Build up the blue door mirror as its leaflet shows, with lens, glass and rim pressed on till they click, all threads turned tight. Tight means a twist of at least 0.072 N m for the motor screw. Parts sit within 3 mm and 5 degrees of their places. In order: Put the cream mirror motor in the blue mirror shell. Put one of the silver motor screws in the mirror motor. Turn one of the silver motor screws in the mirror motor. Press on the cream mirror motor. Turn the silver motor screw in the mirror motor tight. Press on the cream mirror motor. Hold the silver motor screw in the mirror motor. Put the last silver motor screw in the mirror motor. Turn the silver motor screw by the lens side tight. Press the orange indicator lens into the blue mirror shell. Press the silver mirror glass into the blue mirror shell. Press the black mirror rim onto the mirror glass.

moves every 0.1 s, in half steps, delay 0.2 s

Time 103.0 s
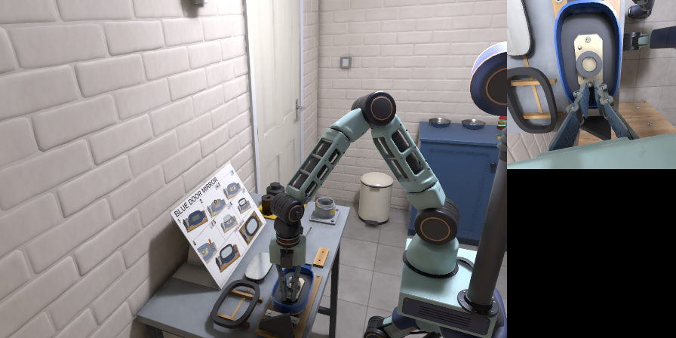C524 R514684445500600500598500480013e576563480

R495500499500560500500
R492500498500596500500
R491500501500596500500
R493500500500560500497
R497500499500520500500
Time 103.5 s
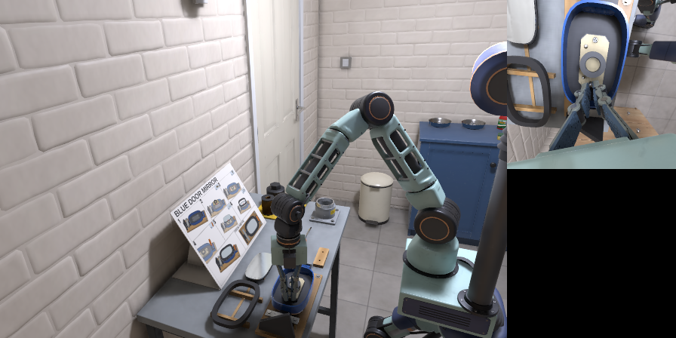C524 R514684445500600500599500486008e576563481

hold
hold
R497500499500500500505
hold
hold
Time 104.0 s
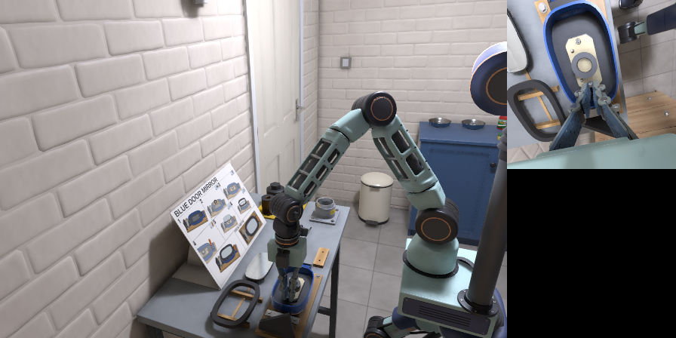C524 R513684445500600500592500460007e576563478

hold
R503500501500480500500
R505500501500446500500
R507500500500424500500
R507500500500416500500
